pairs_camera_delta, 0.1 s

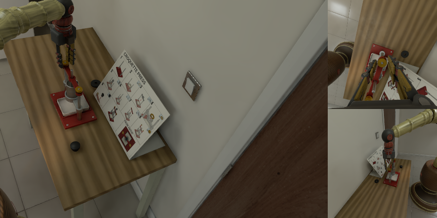R -437 -212 1294, -21 62 76, 61 -52 60, 38. Base. Camera 1944, 20 -62 -75

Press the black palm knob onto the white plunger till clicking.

position x=+0 y=+0 z=+0 rotation rx=+0.0 ry=+0.0 rz=-0.1 grip=+4 | base forward=+0 left=+0 turn_left=+0.0
